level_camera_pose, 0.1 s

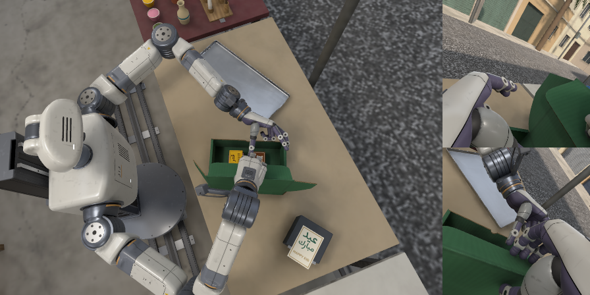R 36 795 187, 3 99 10, 27 -10 96, 42, tips 15 18 124, 22 73 125, 4 77 125, -13 77 121, -27 73 110. L 117 842 276, 16 33 -93, -98 15 -12, 96, tips 15 12 123, 23 -106 124, 6 -106 125, -10 -40 66, -22 -39 60. Base. Camera 1029, -4 95 32, 100 4 0
R509699297503599510527490596042t500500500i500500500m500500500r500500500l500500500 L529710319516533407402515488096t500500500i500500500m500500500r500500500l500500500 B500500500

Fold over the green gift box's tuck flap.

R509697297505599514527485595096t501468498i499538497m500529500r500525501l499527495 L530710320522539411404524487096i500499500m500501500r500500499
